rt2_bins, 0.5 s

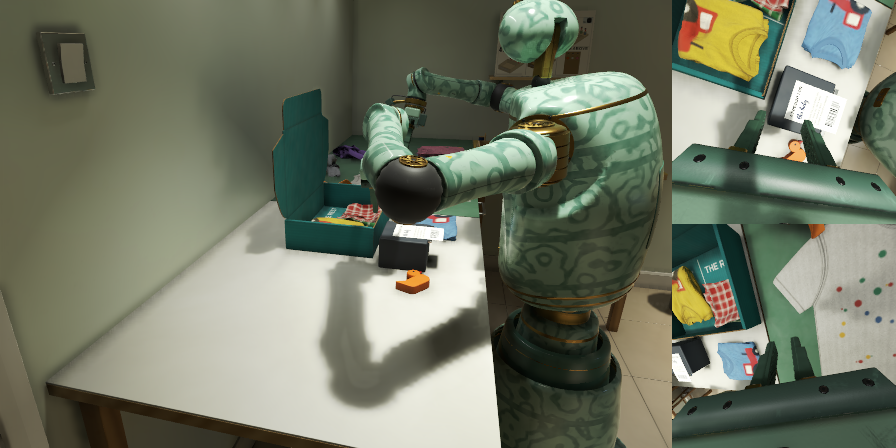R 507 -305 959, 11 28 -95, 21 -94 -25, 20. L 394 182 929, 5 -38 -92, -96 -28 6, 50. Base. Camera 91 1106 1266, 40 -84 -37, -91 -42 0

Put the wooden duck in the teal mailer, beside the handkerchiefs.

0 128 128 128 128 128 128 208 100 163 116 115 118 61 130 128 128 128
